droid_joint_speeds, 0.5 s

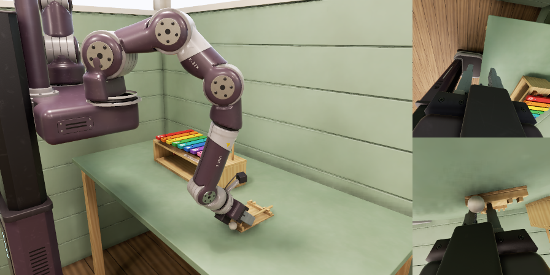R joints 47 72 50 76 -38 -62 165, 374 -350 786, 75 -1 -66, 2 100 0, 26. L joints 72 13 36 119 -1 11 14, 141 444 1016, 0 0 -100, 100 -6 0, 37. Torso joints 843. Base. Camera -252 -908 1298, 61 73 -30, 77 -64 0

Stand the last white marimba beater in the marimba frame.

[0.00, 0.00, 0.00, 0.00, 0.00, 0.00, 0.00, 1.00, 0.00, 0.00, 0.00, 0.00, 0.00, 0.00, 0.00, 0.60, 0.000, 0.000, 0.000, 0.000]
